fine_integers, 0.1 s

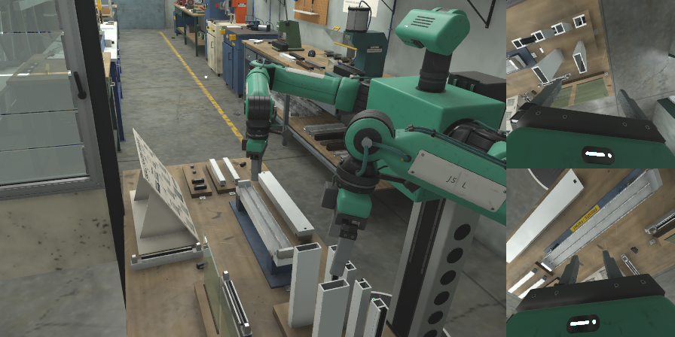R 522 -132 1035, 1 1 -100, 47 88 1, 46. L 553 410 1158, 16 2 -99, 44 89 9, 110. Base. Camera 863 888 1577, -28 -85 -44, -95 30 2
52230,-13181,103465,7652,30373,178,4622,55328,41035,115767,6872,29099,795,11000,0,0,0

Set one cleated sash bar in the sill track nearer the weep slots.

54343,-8799,101192,9966,29543,464,4627,52765,44515,117332,8771,28133,977,11000,9,6,5
